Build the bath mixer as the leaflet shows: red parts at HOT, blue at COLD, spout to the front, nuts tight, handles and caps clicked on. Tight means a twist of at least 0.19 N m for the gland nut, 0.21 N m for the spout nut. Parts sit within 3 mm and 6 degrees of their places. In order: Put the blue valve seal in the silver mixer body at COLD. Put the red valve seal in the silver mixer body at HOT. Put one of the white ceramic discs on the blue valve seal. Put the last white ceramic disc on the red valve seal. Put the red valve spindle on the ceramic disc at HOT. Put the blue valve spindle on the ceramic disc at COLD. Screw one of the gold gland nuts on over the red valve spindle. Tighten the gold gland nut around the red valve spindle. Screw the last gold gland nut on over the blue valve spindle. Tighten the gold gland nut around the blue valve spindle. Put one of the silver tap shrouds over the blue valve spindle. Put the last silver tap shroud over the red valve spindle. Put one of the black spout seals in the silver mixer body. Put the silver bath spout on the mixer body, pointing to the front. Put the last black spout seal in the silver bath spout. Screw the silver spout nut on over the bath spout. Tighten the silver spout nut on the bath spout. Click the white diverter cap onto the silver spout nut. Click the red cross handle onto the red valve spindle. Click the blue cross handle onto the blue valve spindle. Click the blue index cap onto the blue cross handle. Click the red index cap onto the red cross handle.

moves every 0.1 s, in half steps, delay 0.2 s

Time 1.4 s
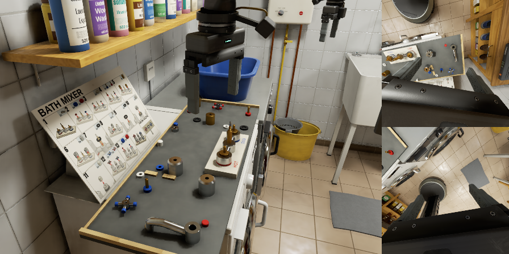C528 R645559561500600500567500574110e707487557 L514552381500600500433500426110e564470341

hold
B500500505
B500500517
B500500533
R497498497 L500500494 B500500549
R495498496 B500500560
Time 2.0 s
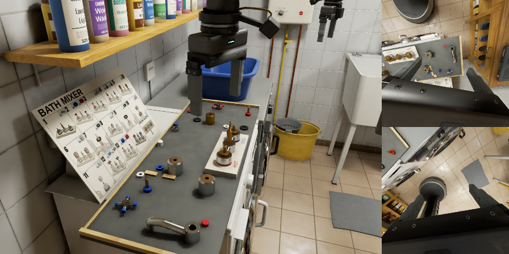C528 R641559561500600500565500576110e704487558 L515552376500600500435500424110e565470340

R495498496 L500502494 B500500569
B500500572
B500500572
B500500565
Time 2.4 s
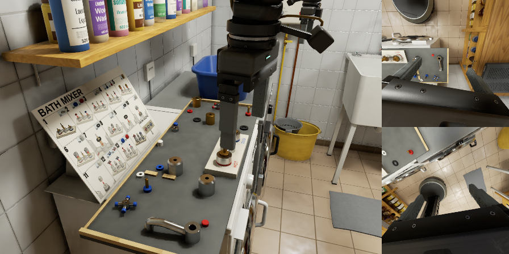C528 R615559553500600500550500586110e680487561 L525552349500600500450500414110e580470323

B500500556
B500500543
B500500527
R503502503 L499498504 B501500511
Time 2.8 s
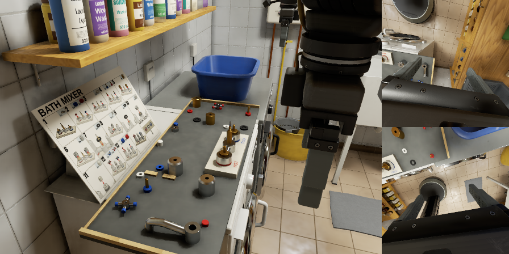C528 R592558541500600500534500594110e653486561 L541553324500600500466500406110e600470308

R505502504 B510500501
B524500499
B539500500
L486506504 B550500500
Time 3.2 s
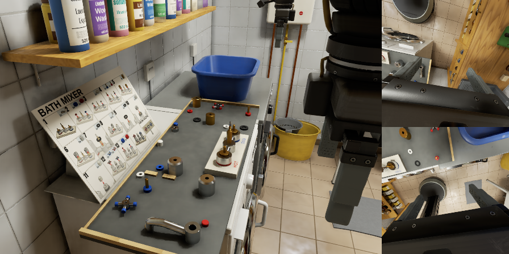C528 R587558539500600500531500595110e645487560 L542552320499600500469500405110e604470305

B556500500
R493502502 B556500500
B552500500
B542500500
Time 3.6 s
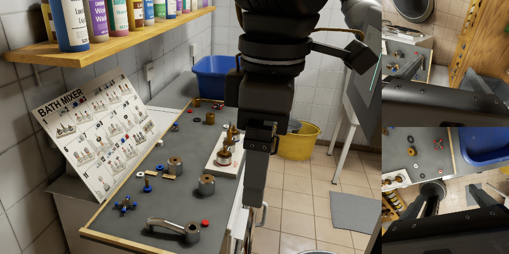C528 R565559546500600500531500595110e627487566 L520553327500600500469500405110e586470311

B527500500
B511500500
hold
hold
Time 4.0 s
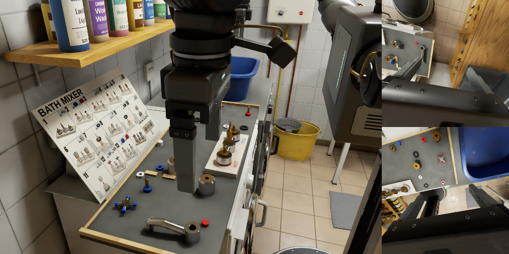C528 R550559551501600500531500595110e610487572 L505553333501600500469500405110e569470317

hold
hold
hold
hold
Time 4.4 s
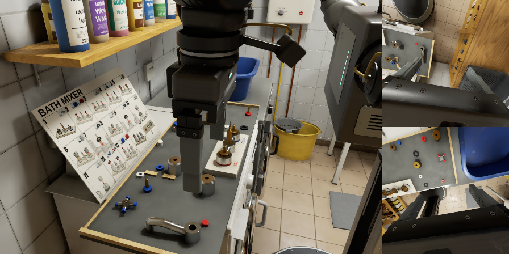C528 R552558551500600500531500595110e609487572 L508552332500600500469500405110e568470317

hold
hold
hold
hold
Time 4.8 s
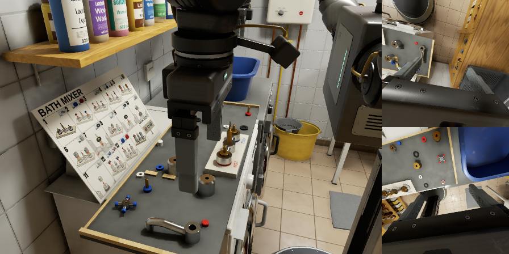C528 R552559551500600500531500595110e609487572 L507552332500600500469500405110e568470317

hold
L501500498
L505500494503500503500
L511502491506500502500
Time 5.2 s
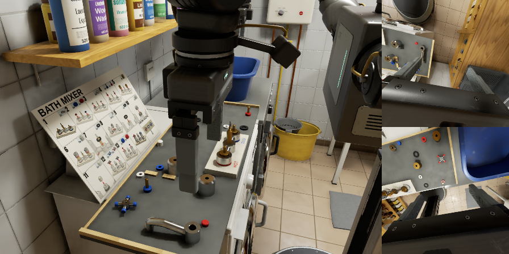C528 R551559551500600500531500595110e609487572 L507552332500600500469500405110e568470317

L513506488510500504500
L516510485512500505500
L517514483516502506500
L520518486517502507500
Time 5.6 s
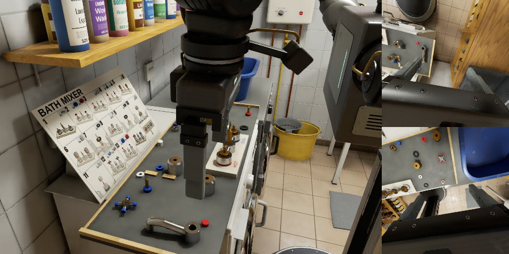C528 R552559551500600500531500595110e609487572 L509553330498600505469504405110e571472313

L521524492520504507500
L520528499522506508500e536568438
L517532507523510510500e533580435
L514536518525514511500e527588439
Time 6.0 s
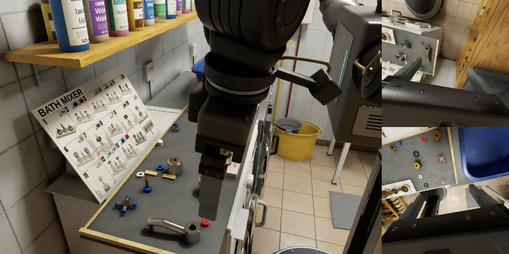C528 R552559551500600500531500595110e609487572 L513557328493598518467514407110e579480303

L509538529525516511500e516590445
L506536542526520512500e507598450
L501532554525524514500e493600459
L496528563524526515500e482598469
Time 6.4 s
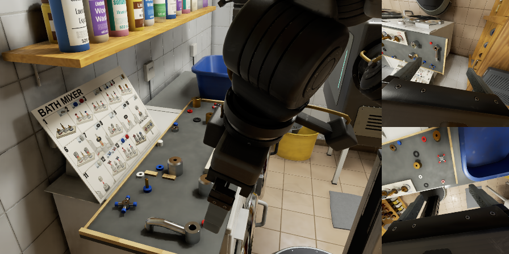C528 R552559551500600500531500595110e609487572 L515565332488593536456527414110e585497290

L492522573522528514500e470592476
L491514580521532516500e459584486
L490508581517532517500e454576492
L490500581515532519500e450566499
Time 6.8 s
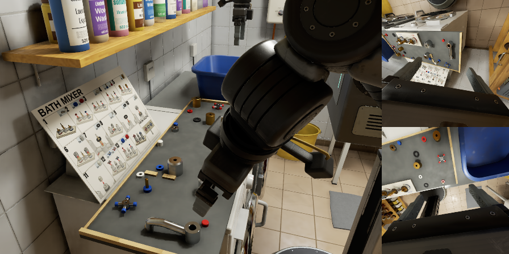C528 R552559551500600500531500595110e609487572 L514570345487584553438535429110e582517283

L493494581513532519500e445558505
L495490575510532519500e444546509
L497488570507528517500e446534514
L498486562505526515500
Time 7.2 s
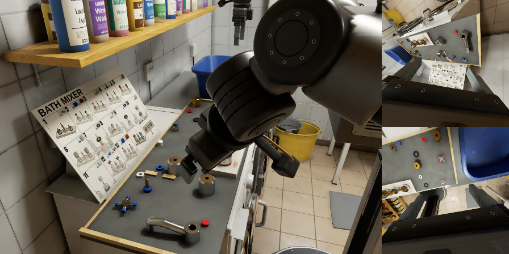C528 R552559551500600500531500595110e609487572 L512570361490577563420531449110e572531283

L501486554504522514500
L500486543502518513500
L501488533501516511500
L501492523501512508500
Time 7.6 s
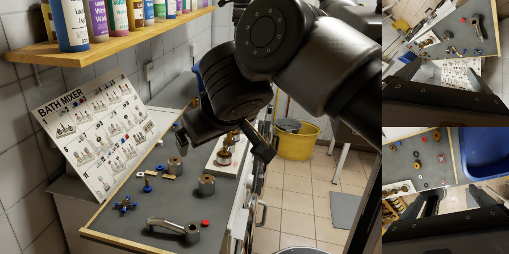C528 R552559551500600500531500595110e609487572 L512567373493574567409523465110e561536286

L501496514
hold
hold
hold
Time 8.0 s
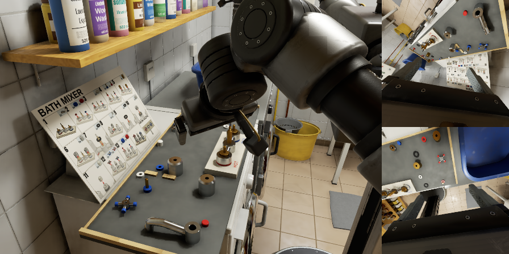C528 R552559551500600500531500595110e609487572 L512566378494574567406519471110e556538288

hold
L499502507501502498500
L495504517504506498500
L491508532505510497500
L486514546504514495500e449512527
L484518561505518494500e436514537
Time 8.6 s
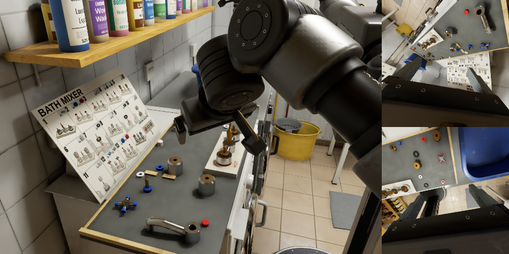C528 R552559551500600500531500595110e609487572 L512566379496573568406520473110e555539289

L484518573505520494500e428510546
L486522586502524494500e416506559
L486526594497528495500e407492576
Re501500498 L490528600494530495500e405484587
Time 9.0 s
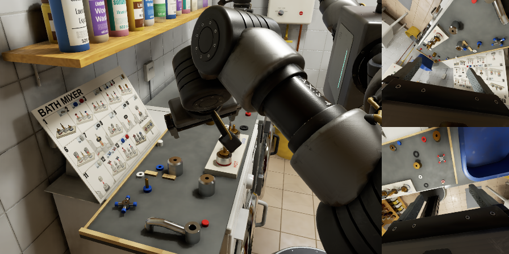C528 R552559551500600500531500595110e609487572 L509569390507570571404525484110e542541296

L493530603490530499500e407472597
L495534602485530502500e412458612
L496540592479530506500e423446616
L491538583475528510500e434434623
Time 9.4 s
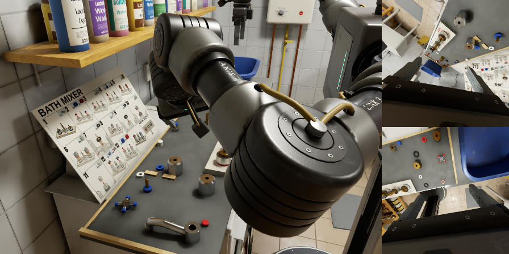C528 R551558551500600500531500595110e609486572 L506575410523572565404527503110e523538313

L486538570471526515500e449424625
L480536557469524518500e463416627
L471530539465520522500e478410622
L462522522465516525500e493412614
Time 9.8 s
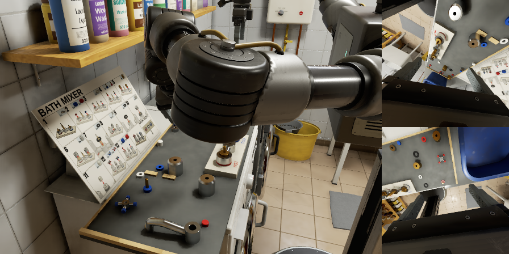C528 R552559551500600500531500595110e609487572 L505583427530583547405524519110e509526337

L455514511468514528500e506416606
L451506505469512529500e515424595
L449496498471510527500e520432587
L451490492476506524500e522442572
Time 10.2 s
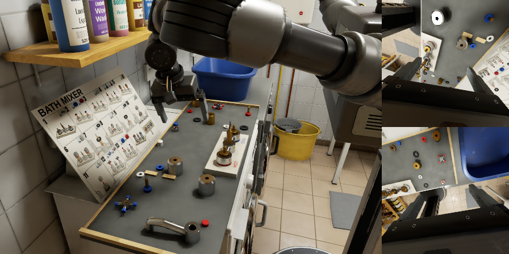C528 R552559551500600500531500595110e609487572 L498588433521595522405515526110e507509360

L458486490480504520500e521454555
L468486491485502517500e518466540
L478490494489502512500e513478527
L490494496
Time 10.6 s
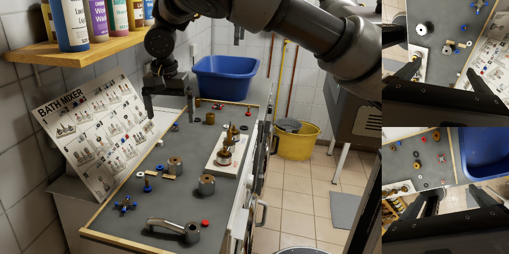C528 R552559551500600500531500595110e609486572 L488586432505600505405504530110e511497375

hold
hold
L500502500500498500460
L499512504500490500460
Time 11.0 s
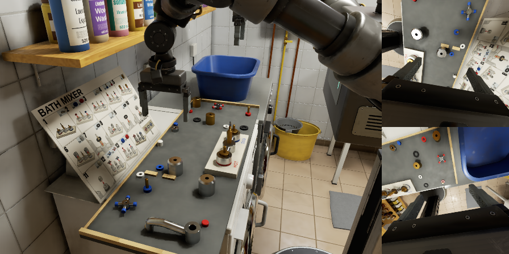C528 R552559551500600500531500595110e609487572 L485585431500600500405500531110e513494378

L498524509500478500460
L498534511500468500460
L497540513500462500460
L498544514500460500460
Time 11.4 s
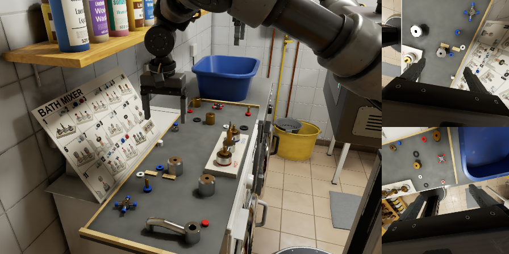C528 R552559551500600500531500595110e609487572 L485588432500600500402500521086e512496379

L497544516500460500474
L497542516502460501500
L495542514502460501500
L495542512500462500500e490530515
